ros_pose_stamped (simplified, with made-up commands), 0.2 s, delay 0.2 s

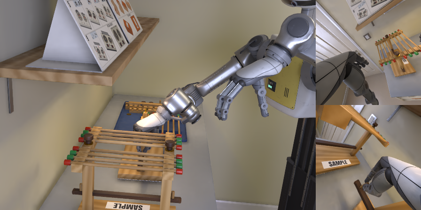R 672 12 163, 17 -5 -98, 96 22 16, 0, tips 16 36 134, 18 56 135, 7 49 67, -11 46 60. L 519 431 460, 0 0 -100, -100 0 0, 104, tips 9 10 133, 25 -112 135, 6 -113 135, -11 -113 131. Base. Camera 975 1227 755, -27 -91 -31, -96 26 6
right_pose: {position: {x: 0.6725, y: 0.0121, z: 0.1635}, orientation: {x: 0.625, y: 0.776, z: 0.034, w: 0.083}}
right_gripper: {position: 0.0001}
right_thumb: {thumb_x: 0.0162, thumb_y: 0.0360, thumb_z: 0.1340}
right_index: {index_x: 0.0182, index_y: 0.0560, index_z: 0.1349}
right_middle: {middle_x: 0.0073, middle_y: 0.0488, middle_z: 0.0673}
right_ring: {ring_x: -0.0110, ring_y: 0.0465, ring_z: 0.0604}
left_pose: {position: {x: 0.5194, y: 0.4312, z: 0.4603}, orientation: {x: 0.707, y: -0.707, z: 0.000, w: 0.001}}
left_gripper: {position: 0.1037}
left_thumb: {thumb_x: 0.0088, thumb_y: 0.0099, thumb_z: 0.1331}
left_index: {index_x: 0.0249, index_y: -0.1125, index_z: 0.1348}
left_middle: {middle_x: 0.0065, middle_y: -0.1126, middle_z: 0.1353}
left_ring: {ring_x: -0.0114, ring_y: -0.1133, ring_z: 0.1313}
base: {forward: 0.0000, left: 0.0000, turn_left: 0.000}

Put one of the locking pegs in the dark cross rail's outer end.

right_pose: {position: {x: 0.6738, y: 0.0159, z: 0.1561}, orientation: {x: 0.622, y: 0.777, z: 0.007, w: 0.093}}
right_gripper: {position: 0.0000}
right_thumb: {thumb_x: 0.0201, thumb_y: 0.0531, thumb_z: 0.1281}
right_index: {index_x: 0.0210, index_y: 0.0400, index_z: 0.1279}
right_middle: {middle_x: 0.0073, middle_y: 0.0488, middle_z: 0.0672}
right_ring: {ring_x: -0.0109, ring_y: 0.0462, ring_z: 0.0609}
left_pose: {position: {x: 0.5193, y: 0.4312, z: 0.4604}, orientation: {x: 0.707, y: -0.707, z: -0.001, w: 0.001}}
